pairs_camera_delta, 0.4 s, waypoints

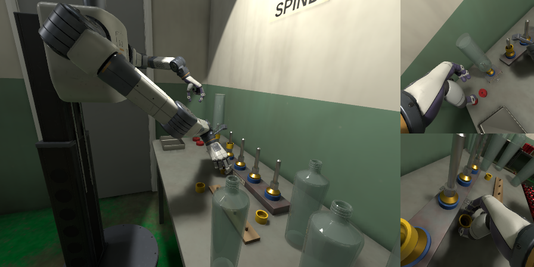R 120 172 882, 23 89 38, 40 27 -88, 33, tips 15 20 125, 24 68 126, 6 68 126, -10 41 66, -21 40 59. L -31 -202 1085, -4 95 30, -99 0 -15, 44, tips 16 -17 124, 24 -76 125, 6 -77 125, -10 -40 66, -21 -39 59. Base. Camera 1166, 4 -95 -30

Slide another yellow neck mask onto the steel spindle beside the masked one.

R: position x=+1 y=-13 z=-4 grip=-17 thumb thumb_x=+0 thumb_y=+15 thumb_z=-3 index index_x=-1 index_y=-6 index_z=-2 middle middle_x=+0 middle_y=-7 middle_z=-3 ring ring_x=+0 ring_y=+0 ring_z=-3 little little_x=+0 little_y=+0 little_z=-3 | L: rotation rx=+0.0 ry=+0.1 rz=+0.0 thumb thumb_x=+0 thumb_y=+0 thumb_z=+0 index index_x=+0 index_y=+0 index_z=+0 middle middle_x=+0 middle_y=+0 middle_z=+0 ring ring_x=+0 ring_y=+0 ring_z=+0 little little_x=+0 little_y=+0 little_z=+0 | base forward=+0 left=+0 turn_left=+0.0
